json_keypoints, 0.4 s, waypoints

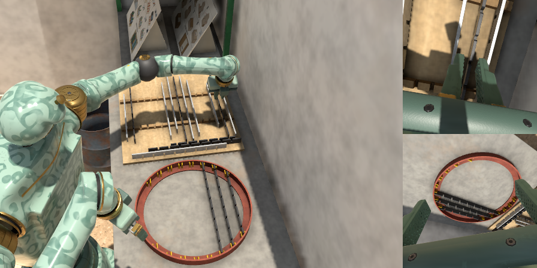R 369 -129 311, 10 26 -96, -89 45 3, 110. L 507 618 89, -12 30 -95, 94 35 -1, 17. Base. Camera 612 -595 1176, -9 67 -74, 98 17 3
{"right": {"points": [357.9, -159.9, 426.7, 427.4, -157.9, 309.3, 311.3, -99.5, 313.5]}, "left": {"points": [521.0, 582.1, 202.8, 524.0, 624.6, 89.1, 489.4, 611.7, 89.3]}, "base": [0.0, 0.0, 0.000]}

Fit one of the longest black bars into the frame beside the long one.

{"right": {"points": [358.0, -160.2, 426.7, 427.4, -158.1, 309.2, 311.4, -99.8, 313.5]}, "left": {"points": [521.4, 595.9, 183.4, 524.2, 639.9, 70.3, 489.7, 627.1, 70.4]}, "base": [-0.1, 0.0, 0.000]}
